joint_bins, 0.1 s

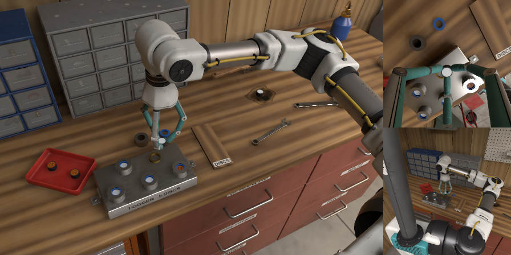R joints 99 19 -81 103 96 -100 -110, 559 37 86, 0 0 -100, -97 -24 0, 19, tips 0 -17 199, 14 7 199, -13 8 199. Torso joints 279. Camera 64 313 725, 56 -42 -72, -57 -82 4

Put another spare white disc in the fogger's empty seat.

127 127 125 127 127 130 127 6 128 128 128 128 128 128 128 128 128 128
